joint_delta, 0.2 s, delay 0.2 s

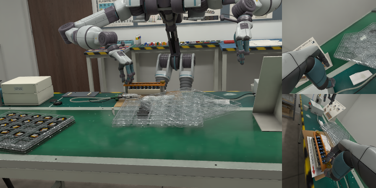R joints 77 61 -71 130 60 -52 8, 532 -117 86, 1 0 -100, 51 86 0, 24, tips 22 35 153, 34 81 155, 9 79 155. L joints 64 95 -48 127 55 -54 57, 579 480 208, 1 0 -100, -98 -17 -1, 30, tips 22 -23 153, 22 -92 155, 9 -54 92. Torso joints 440. Base. Camera 1962 519 441, -90 -35 -27, -34 94 -6

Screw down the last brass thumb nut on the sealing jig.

R558460478398821436001507t500497500i500502500m500505500 L500500500499500501500501t500500500i500500500m500500499 B500500500
